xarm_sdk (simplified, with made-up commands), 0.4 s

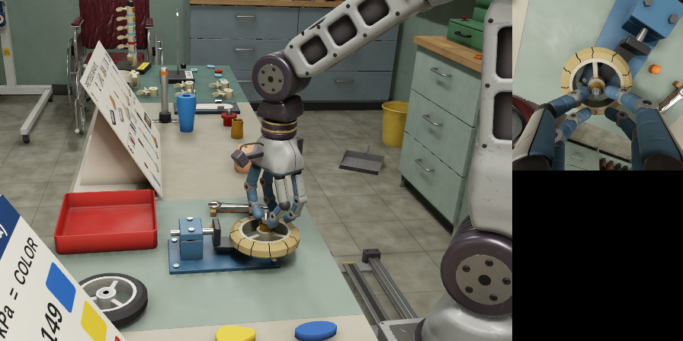R 597 -236 87, 0 0 -100, 47 -88 0, 20, tips 19 -18 146, 18 18 147, -18 18 146, -18 -18 146. Camera 805 630 551, -18 -90 -39, -98 18 4
arm.set_servo_cartesian([596.7, -236.2, 87.3, 179.9, 0.0, 28.0])
arm.set_gripper_position(135)
arm.move_thumb(18.7, -17.9, 146.2)
arm.move_index(18.4, 18.2, 146.9)
arm.move_middle(-18.4, 18.1, 146.4)
arm.move_ring(-18.4, -18.2, 146.2)

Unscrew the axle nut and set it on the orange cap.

arm.set_servo_cartesian([596.3, -219.4, 87.1, 180.0, -0.2, -26.4])
arm.set_gripper_position(137)
arm.move_thumb(18.7, -18.0, 146.1)
arm.move_index(18.4, 17.8, 146.9)
arm.move_middle(-18.4, 18.2, 146.4)
arm.move_ring(-18.4, -17.7, 146.3)
